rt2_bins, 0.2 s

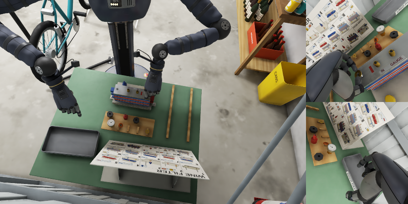R 491 -278 953, 0 0 -100, 94 35 0, 47, tips 15 5 125, 14 89 126, 6 44 74, -10 41 65, -22 39 59. L 460 68 926, 0 0 -100, -91 42 0, 7, tips 18 -31 106, 18 -61 108, 6 -44 65, -10 -42 58, -22 -41 53. Camera 892 -66 1751, -41 16 -90, 21 97 8

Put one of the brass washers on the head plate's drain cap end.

0 128 128 128 128 128 128 131 128 128 128 128 128 128 128 128 128 128 128 128 128 128 128 128 128 128 127 126 128 255 128 128 128 128 128 128 128 128 128 128 128 128 128 128 128
